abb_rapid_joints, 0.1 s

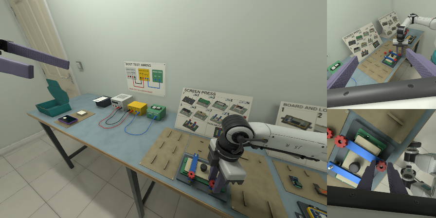R joints 80 59 -81 127 -94 94 165, 359 -231 63, 0 0 -100, -99 14 0, 31. L joints 93 58 -46 78 -42 91 -37, 463 217 471, 12 -92 -38, -99 -14 3, 128. Torso joints 361. Base. Camera 160 -12 505, 87 -12 -48, -13 -99 0
T_ROB_R: MoveAbsJ [79.7,59.5,-80.5,126.7,-93.8,93.5,164.8], vmax, fine, tool0;
T_ROB_R: g_MoveTo 31.2;
T_ROB_L: MoveAbsJ [93.2,57.8,-45.7,78.3,-42.5,91.0,-37.1], vmax, fine, tool0;
T_ROB_L: g_MoveTo 128.0;
Set_torso [361.4];
Set_base [0.0,0.0,0.0];

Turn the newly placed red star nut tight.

T_ROB_R: MoveAbsJ [79.7,59.4,-80.5,126.5,-93.6,93.6,164.8], vmax, fine, tool0;
T_ROB_R: g_MoveTo 41.2;
